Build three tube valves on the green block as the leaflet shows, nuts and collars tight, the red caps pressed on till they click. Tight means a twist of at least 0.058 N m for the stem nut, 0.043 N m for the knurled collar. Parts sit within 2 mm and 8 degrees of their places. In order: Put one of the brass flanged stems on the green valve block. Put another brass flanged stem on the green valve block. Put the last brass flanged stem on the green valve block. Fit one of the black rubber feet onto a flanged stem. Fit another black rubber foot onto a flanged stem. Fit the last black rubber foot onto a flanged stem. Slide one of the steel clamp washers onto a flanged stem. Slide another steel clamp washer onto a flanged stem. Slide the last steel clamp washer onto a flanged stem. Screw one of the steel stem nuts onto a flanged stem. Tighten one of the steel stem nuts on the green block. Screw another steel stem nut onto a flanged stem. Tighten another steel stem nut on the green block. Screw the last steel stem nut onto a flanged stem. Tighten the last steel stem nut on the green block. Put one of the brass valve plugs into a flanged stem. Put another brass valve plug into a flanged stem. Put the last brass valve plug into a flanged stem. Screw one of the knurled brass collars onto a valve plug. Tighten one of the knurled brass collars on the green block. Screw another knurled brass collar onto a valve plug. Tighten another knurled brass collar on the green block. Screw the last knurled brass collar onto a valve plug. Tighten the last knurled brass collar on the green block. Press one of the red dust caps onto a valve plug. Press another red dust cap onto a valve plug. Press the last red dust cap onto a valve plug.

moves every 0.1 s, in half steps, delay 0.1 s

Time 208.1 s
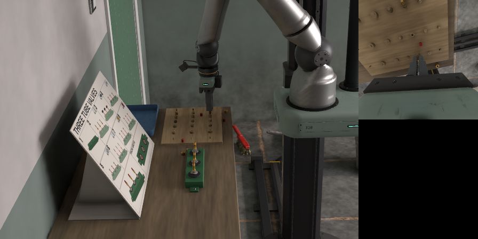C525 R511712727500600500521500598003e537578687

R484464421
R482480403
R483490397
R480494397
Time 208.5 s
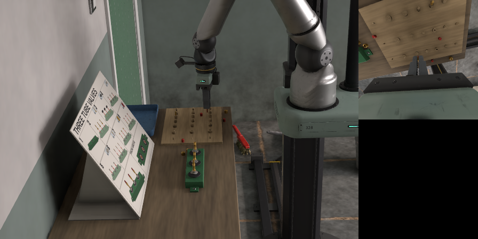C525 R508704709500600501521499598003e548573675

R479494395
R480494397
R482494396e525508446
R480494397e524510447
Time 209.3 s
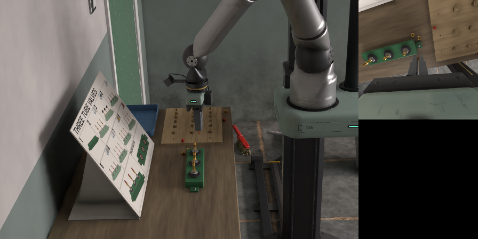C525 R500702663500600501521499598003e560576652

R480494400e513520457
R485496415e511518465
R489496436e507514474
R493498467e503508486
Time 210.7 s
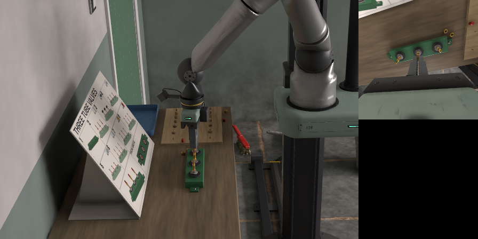C525 R495704640499600500521500598003e562582640

R502502499
hold
R500500500
R500502500
R500508500
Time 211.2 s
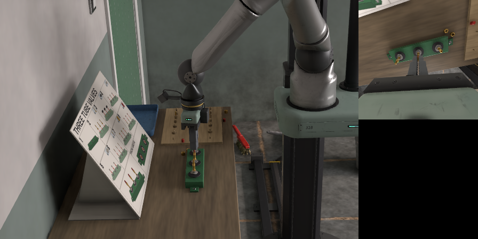C525 R496704640499600500521500598003e562583640

R500514500
R498512501
R498508501
R500504500
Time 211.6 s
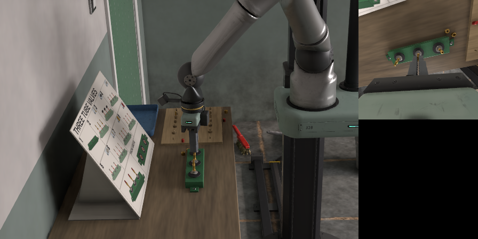C525 R496706640499600500521500598003e560584639

R502502499500500500512
hold
hold
hold
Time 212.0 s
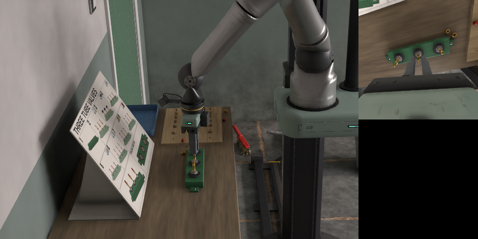C525 R496707640499600500521500598015e560584639

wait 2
R498470508
R497446521
R492462555500502500500
R486490587
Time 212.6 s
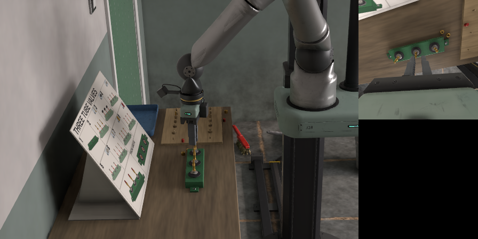C525 R495700643499600500521501598015e563581642

R482506603500504500500
R485510604
R485512604500502500500e459502533
R485512604500504500500
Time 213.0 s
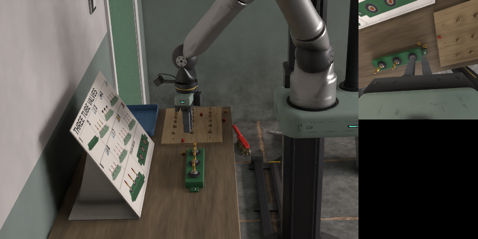C525 R491701666499600500523501597015e556579651

R485512604
R484512602502502499500
R484514602502504499500
R484514602
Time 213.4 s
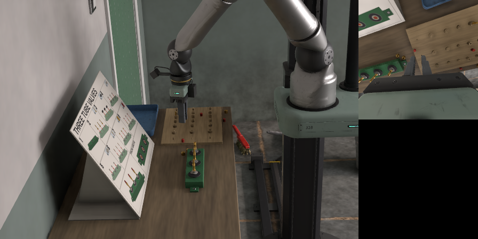C525 R488704689499600500526500597015e546580659

R485512604500502500500
R485512604500502500500
R485512604500504500500
R484510599
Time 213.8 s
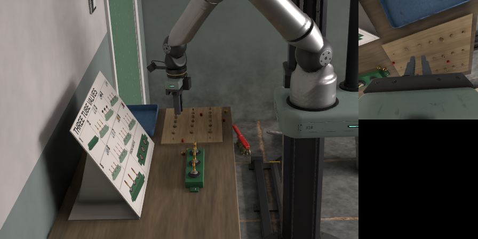C525 R484707712500600500528500596015e535583670

R486510584500502500500e462524538
R491508565e472522527
R493504535e486510516
R499500510e496502505
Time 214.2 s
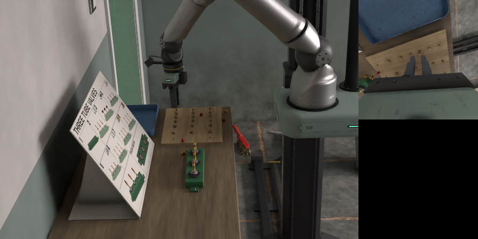C525 R481709729500600499529501596015e526588679

Re502498499
hold
R500504500
R499522498
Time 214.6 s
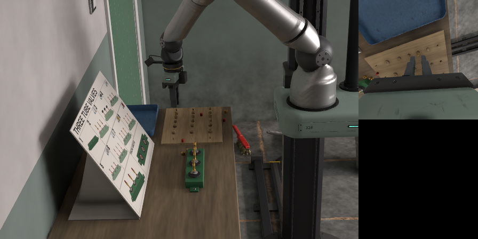C525 R481709729500600500529501596015e526589680

R499540498
R500536500
R502522499
R502510499
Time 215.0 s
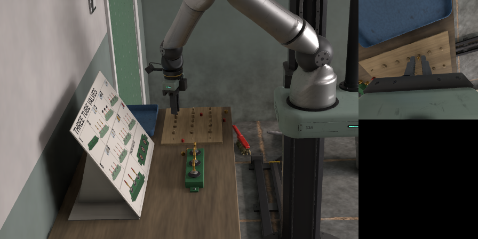C525 R481716729500600499529501596015e523592681

R500504500
hold
R500500500500500500484
hold
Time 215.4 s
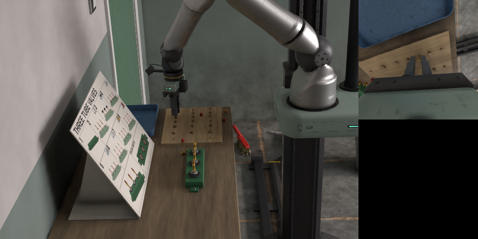C525 R481717729500600500529500596011e522593682

hold
hold
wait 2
R501470497
R501442487
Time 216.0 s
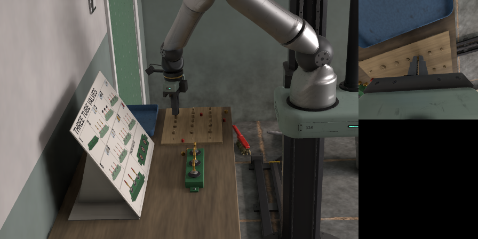C525 R481717729500600500529500596003e522593682

R509444457
R514462425
R518476408
R520486403
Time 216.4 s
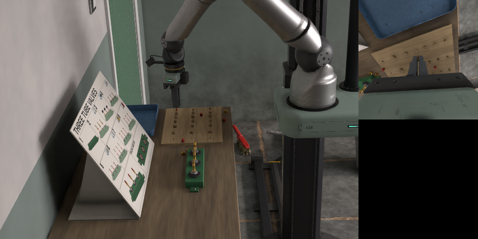C525 R483706720500600500529501596003e531585675

R520494400
R519494398
R518492401
R518492401e545492448
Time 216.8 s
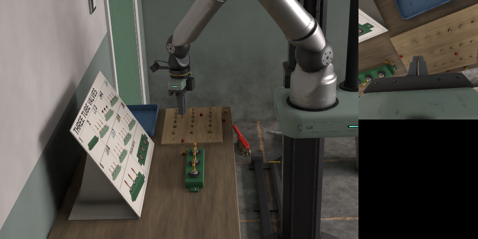C525 R488703698500600500529500596003e542580664

R520494400e545496451
R521494397
R520492400
R518494404500500500500
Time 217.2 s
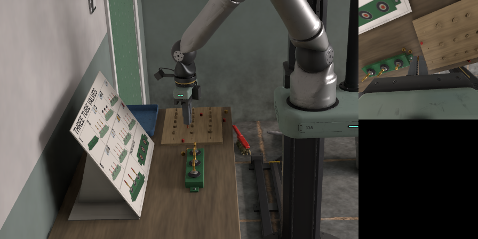C525 R492702675500600500529500596003e552579654

R516496419
R513496438
R507496465
hold
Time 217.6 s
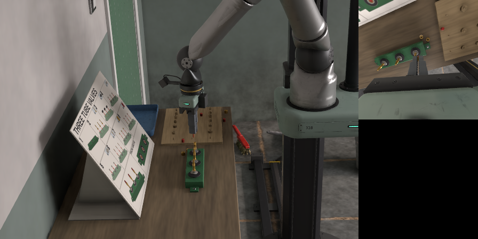C525 R496700657500600500529500596003e560578647

hold
hold
hold
R501510502
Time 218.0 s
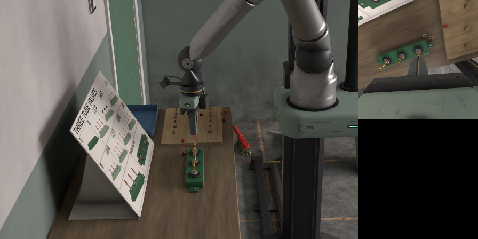C525 R496700656500600500529500596003e561578647

R501520502
R500520500
R500514500
hold
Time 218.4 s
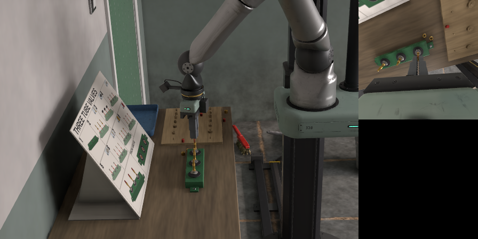C525 R496703656500600500529500596004e559580646

hold
R500492500500500500500
R500480500
R500482500
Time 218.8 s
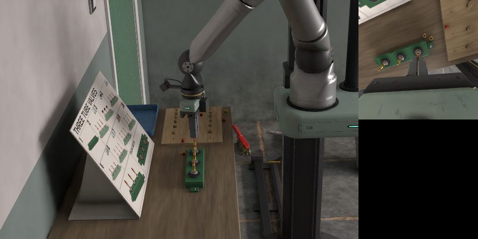C525 R496702656499600500529500596003e559579647

R500492500
hold
hold
hold
R500510500
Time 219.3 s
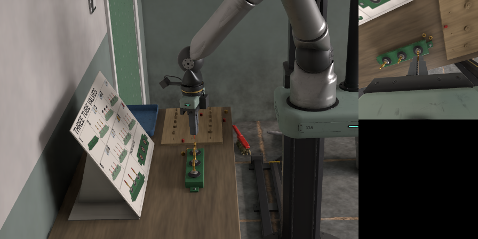C525 R496700656500600500529500596003e561578647

R500518500
R500518500
R502514499
R502508499
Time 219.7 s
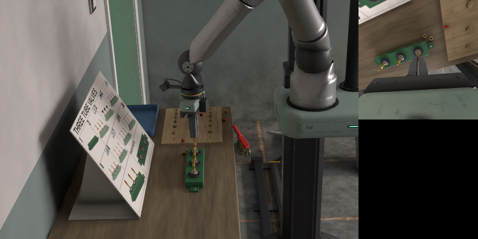C525 R496703656499600500529500596003e559580647

hold
hold
R502492499
R500480500
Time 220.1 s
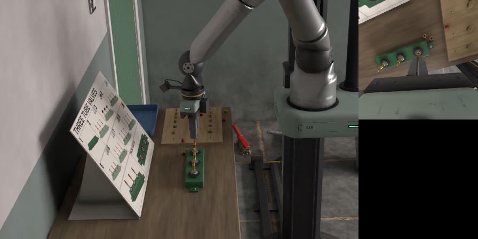C525 R496703656499600500529500596003e559580647

R500482500
R500492500
hold
hold
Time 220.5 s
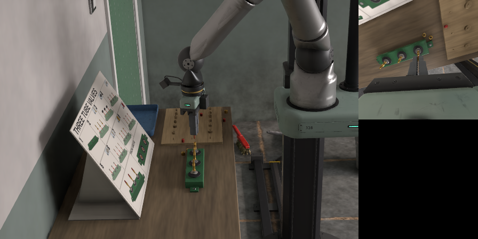C525 R497700656500600500529500596003e561578648

hold
R500510500499500498500
R500518500
R500518500
R502514499
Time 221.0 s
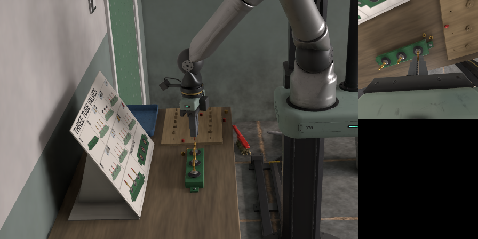C525 R496702656500600499529500596003e559579647

R500508500
hold
hold
R500508500
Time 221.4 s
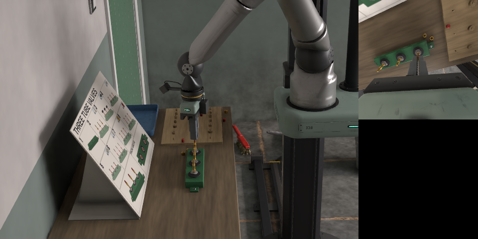C525 R496704656500600499529501596003e558580647

R500514500
R500512500
R500508500
hold
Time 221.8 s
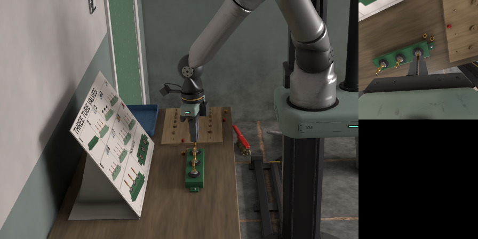C525 R497706656500600499529500596003e557581646

R500502500500500500512
hold
hold
hold
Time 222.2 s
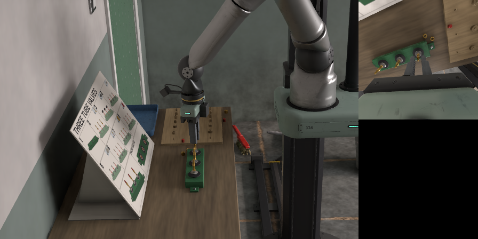C525 R496707656500600499529501596015e556581646

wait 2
R491476508500492500500
R480460517500478500504
R464498532500454500500
R450546545503440501500e429530514
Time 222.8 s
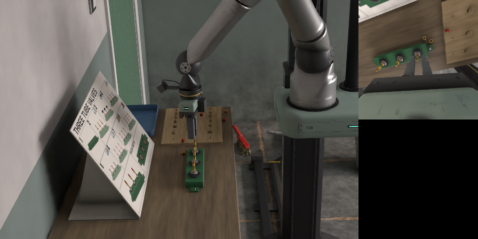C525 R494702658500600499522501598020e557579649

R458564535501454502500e429538507
R481558519500474500500
R493534507500488500500
hold
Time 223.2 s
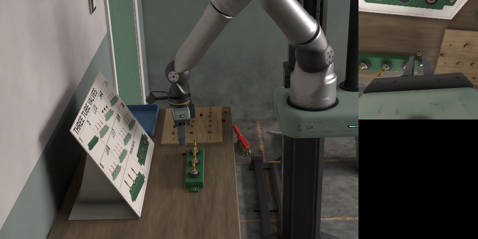C525 R486714665500600500488500599019e543586651

hold
hold
hold
R500522500
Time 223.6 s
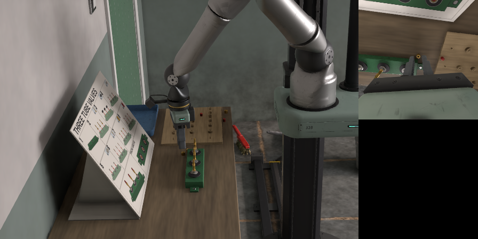C525 R486715665500600500486500599019e542587651

R500540500
R500536500
R501522502
R500510500
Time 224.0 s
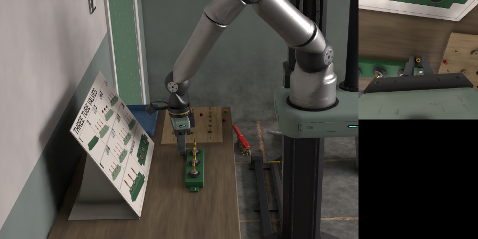C525 R486721665500600500486500599019e538590650

hold
hold
R500500500500500500480
hold
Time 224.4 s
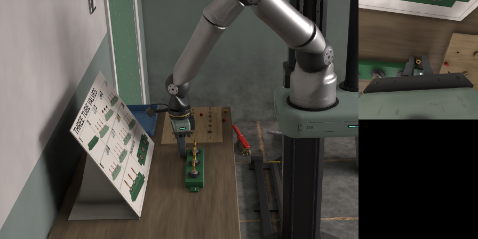C525 R486723665500600500486500599019e537591650

hold
hold
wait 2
R500470500
R501438497500496500500
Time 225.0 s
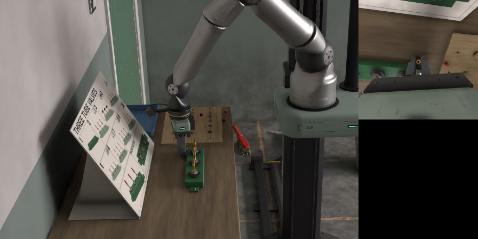C525 R486722665500600500486500599011e537591650

R505422485500476500500
R507424470500452500500
R510448456500424500500
R513476445500404500500
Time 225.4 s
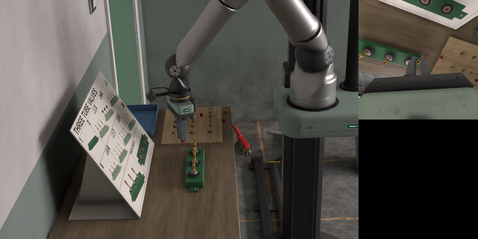C525 R487706660499600500460500592011e547582653

R511490439502398499500
R513492438500396500500
R513494438500396500500
R512494440500398500500e506496501
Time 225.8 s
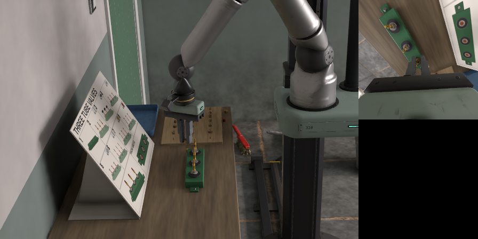C525 R490703647500600500406500535011e551578656

R513494438500396500500
R515494437500396500500
R514494439499396498500
R512494440499400498500
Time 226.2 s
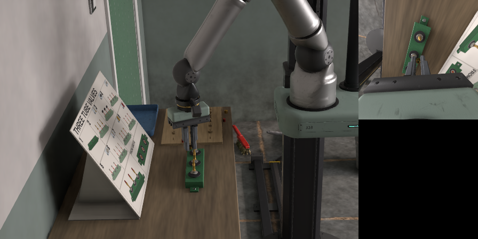C525 R493702633500600501410500457011e551578657

R511494450498416501500
R507496462498436501500
R504498481500464500500
R501500494
